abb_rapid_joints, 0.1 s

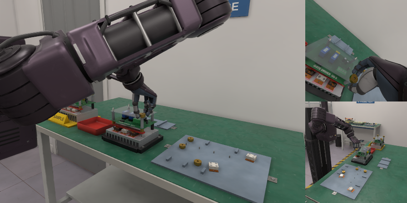R joints 123 36 -122 132 64 -72 108, 443 -89 124, 0 1 -100, 99 -13 -1, 25, tips 12 20 105, 20 58 105, 6 58 105, -8 34 55, -18 33 50. Torso joints 566. Base. Camera -59 -476 324, 80 55 -24, 57 -82 2
MoveAbsJ [123.0,36.2,-122.2,132.2,64.3,-71.6,108.4], vmax, fine, tool0;
g_MoveTo 25.3;
Set_thumb [12.5,20.0,104.6];
Set_index [20.2,57.8,105.5];
Set_middle [5.6,58.0,105.0];
Set_ring [-8.0,33.7,54.9];
Set_little [-18.2,32.9,49.7];
Set_torso [565.6];
Set_base [0.0,0.0,0.0];

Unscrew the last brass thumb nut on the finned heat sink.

MoveAbsJ [130.0,20.2,-129.7,125.2,81.6,-76.4,136.4], vmax, fine, tool0;
g_MoveTo 20.1;
Set_thumb [12.5,24.0,104.6];
Set_index [20.2,53.8,105.5];
Set_middle [5.6,55.0,105.0];
Set_ring [-8.0,33.7,55.1];
Set_little [-17.4,32.7,49.2];
